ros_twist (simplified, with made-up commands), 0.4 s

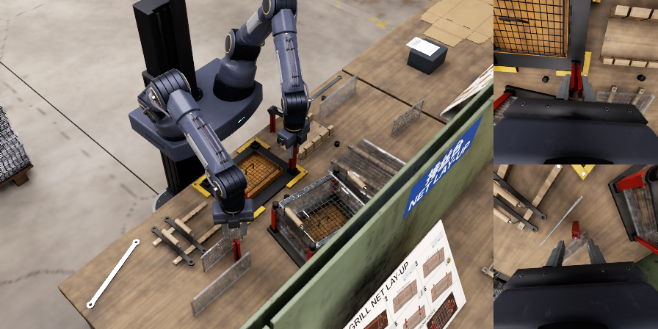R 577 -360 163, 0 0 -100, 66 75 0, 44. L 467 21 115, 0 0 -100, 0 100 0, 20. Base. Camera 1244 -926 1430, -48 46 -75, 71 70 -4

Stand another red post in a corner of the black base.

right_twist: {linear: {x: 0.000, y: 0.001, z: 0.000}, angular: {x: 0.00, y: 0.00, z: 0.00}}
right_gripper: {position: 0.044}
left_twist: {linear: {x: 0.001, y: 0.004, z: -0.002}, angular: {x: 0.00, y: 0.00, z: 0.00}}
left_gripper: {position: 0.000}
cmd_vel: {linear: {x: 0.000, y: 0.000}, angular: {z: 0.000}}
